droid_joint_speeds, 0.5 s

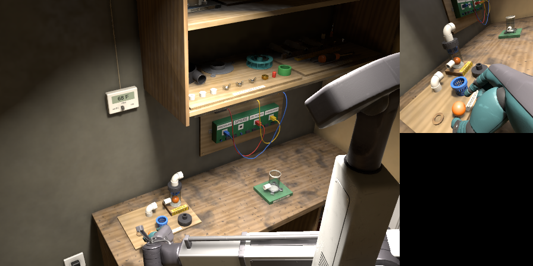R joints -72 76 166 -63 -74 163, 446 605 71, 64 46 -61, 58 -81 0, 23, tips 15 18 122, 15 77 123, 6 36 87, -9 31 78, -18 32 70. Torso joints 696. Base. Camera -612 549 1160, 84 -10 -53, -11 -99 0

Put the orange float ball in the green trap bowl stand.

[0.07, -0.08, 0.031, -0.03, 0.10, 0.04, 0.75, 0.000, 0.000, 0.000, 0.000, 0.000, 0.000, 0.000, 0.000, 0.000, 0.000, 0.000, 0.000, 0.000, 0.000, 0.000, 0.000, 0.000, 0.000, 0.000]
